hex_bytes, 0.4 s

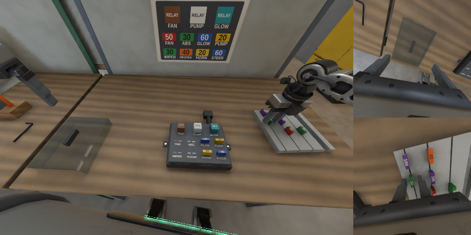R 389 377 307, 0 100 0, 100 0 3, 29. L -370 194 214, 0 100 0, 99 0 10, 110. Base. Head 9 50. Camera 417, 0 76 65, 100 0 0

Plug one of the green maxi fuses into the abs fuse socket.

7FD7F8813800800800FFF800800800800800800000800800800800800
